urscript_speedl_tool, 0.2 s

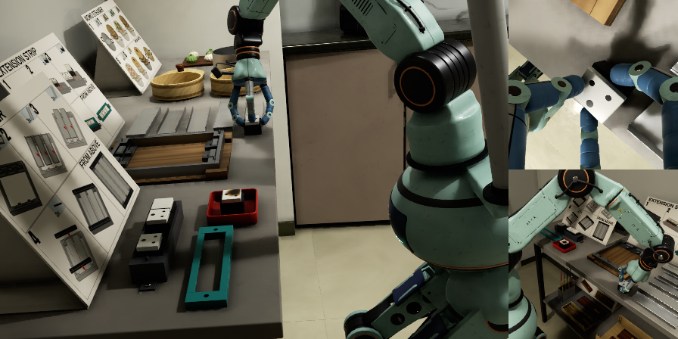R -45 472 1493, 0 89 -46, 1 46 89, 33, tips 0 -18 143, 27 10 146, -26 10 146. Base. Camera 510, -3 38 93, 100 9 0

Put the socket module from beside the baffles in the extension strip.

speedl(in_tool([0.000, 0.000, 0.000, 0.00, 0.00, 0.00]), a=5)
rq_move(222)
set_thumb([0.000, 0.000, 0.000])
set_index([0.000, 0.000, 0.000])
set_middle([0.004, 0.005, -0.002])
set_base([0.000, 0.000, 0.00])
